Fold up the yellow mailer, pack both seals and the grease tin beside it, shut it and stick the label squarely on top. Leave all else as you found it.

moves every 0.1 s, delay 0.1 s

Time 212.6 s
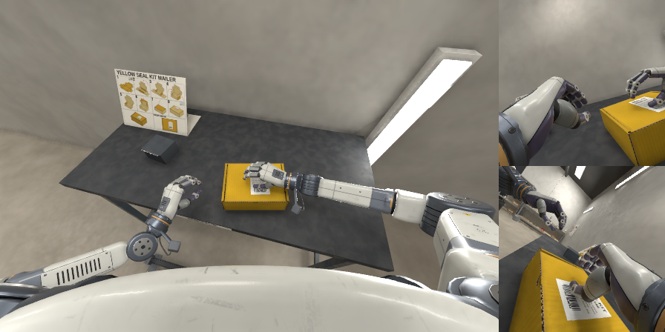C553 R501644342433571522433429522040t521521622i521575626m504575625r488576622l473578609e613594291 L455632324549556567500577436014t515468624i521438625m504439625r487438622l472435609e368591236 E500554

R501503533500495500500t492492502
R501503530500496500500t492492502
R501503520t492491502
R501503509
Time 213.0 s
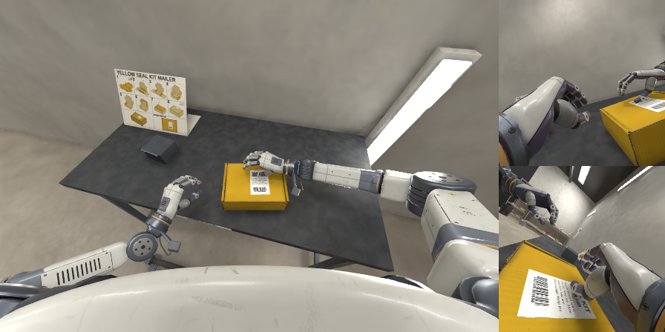C553 R501644354431570517432429518038t517522623i521575626m504575625r488576622l473578609e607590299 L455632324549556567500577436014t515468624i521438625m504439625r487438622l472435609e368591236 E500554

Rt493489501
R501504502
R502502502t494482500i500505499m500505500r500506500l500505500 L500499501t500506500i500494500m500494500r500494500l500494500
R505490501t494469498i500516499m500515500r500514500l500512500e507489501 L500491502t500518500i500482500m500486500r500487500l501485500
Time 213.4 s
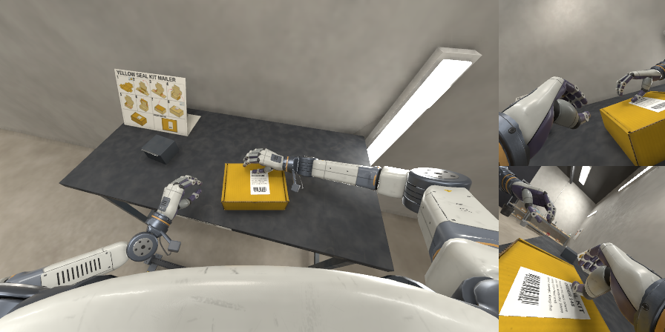C553 R501644355431570517432429517038t516523624i521575626m504575625r488576622l473578609e607590300 L455632324549556567500577436014t515468624i521438625m504439625r487438622l472435609e368591236 E500554

R512477498500501499500t495466498i500515500r500514500 L500484502t500528500i500474500m500473500r500472500l500476500
R527477493500502499500t498471496m500510500l501506499 L501487500i500478500l499479499
R539483487500503499500t502493499r500504499l500504499 Lm500485500r500486500l500488498
R546488484500504498500t504509502 Lr500495499l500496498
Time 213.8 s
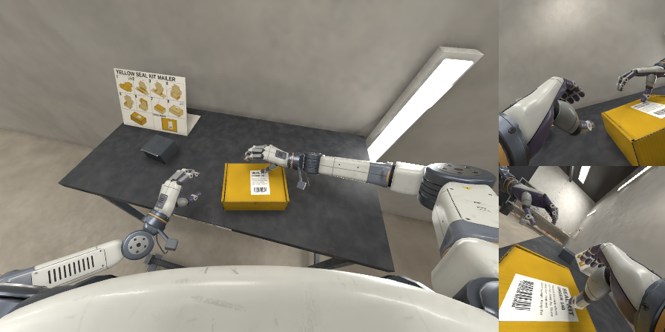C553 R507637353432571518431430519085t510490622i521591625m504590625r488590622l473590609e613583297 L455627324549556567500577436063t515492625i521414625m504415625r487413622l472412609e367588236 E500554

R547489484499504498500t504514503r500501500 L500500500
R546490485499503498500t503511502
R544491486499503499500 Ll501501501
R545491485499504499500
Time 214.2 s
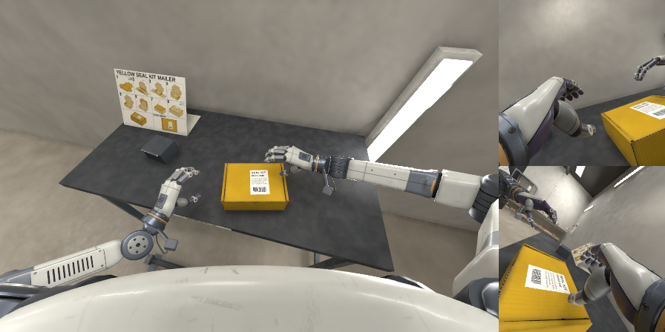C553 R529631346436574522430432523075t514501624i521591626m504591625r488592622l472593608e629573281 L455627324549556567500577436072t515497624i521410625m504410626r487408621l472408608e366588237 E500554

R546491484499504498500
R546490485499504498500 Ll500499500
R545490485499503498500
R545491485499503498500
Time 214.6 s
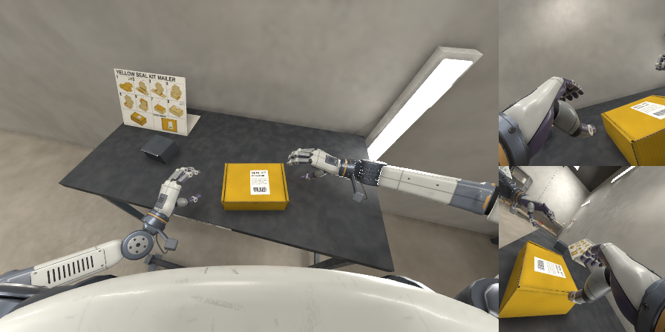C553 R549627340439575525430434529074t515502624i521591626m504591625r488592622l472593608e637565266 L455627324549556567500577436072t515497624i521410625m504410626r487408621l473408608e366588237 E500554

R543492486499503498500
R527494491
R509498497500501500500
hold
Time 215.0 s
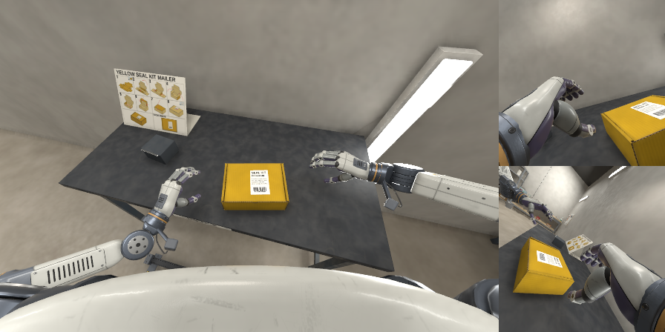C553 R563624335442577527430436531074t515502624i521591626m504591625r488592622l472593608e640561256 L455627324549556567500577436072t515497624i521410625m504410626r487408621l473408608e366588237 E500554

hold
hold
hold
hold
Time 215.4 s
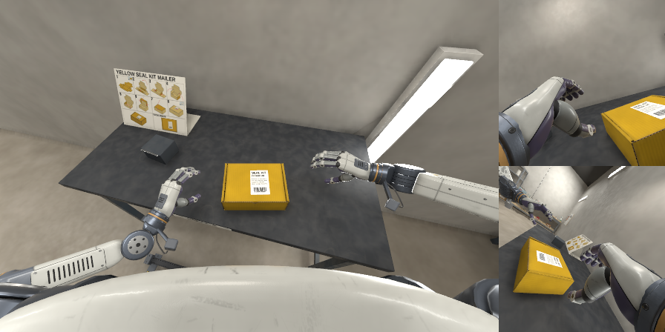C553 R563624335442577527430436532074t515502624i521591626m504591625r488592622l472593608e640561256 L455627324549556567500577436072t515497624i521410625m504410626r487408621l473408608e367588236 E500554

hold
hold
hold
hold
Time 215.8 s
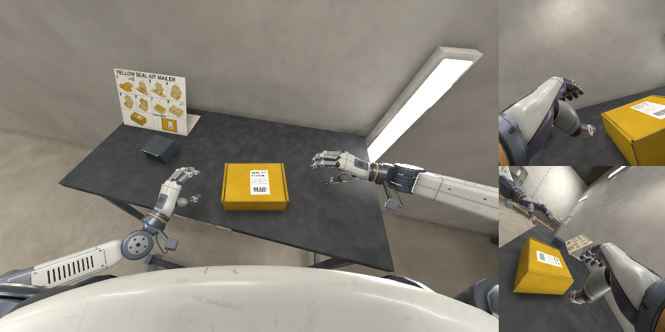C553 R563624335442577527430436532074t515502624i521591626m504591625r488592622l472593608e640561256 L455627324549556567500577436072t515497624i521410625m504410626r487408621l473408608e367588236 E500554

hold
hold
hold
hold
